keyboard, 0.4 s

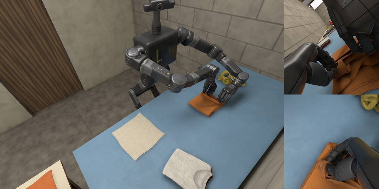R 408 863 884, -38 88 -27, 72 47 51, 0, tips 16 42 122, 21 56 124, 4 57 124, -13 53 121, -28 55 109. L 495 862 792, -43 85 -31, 69 53 49, 0, tips 16 -43 122, 21 -57 125, 4 -56 124, -12 -52 121, -28 -54 109. Base. Camera 1712, -6 69 72, 100 9 0

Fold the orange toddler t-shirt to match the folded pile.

L> d1
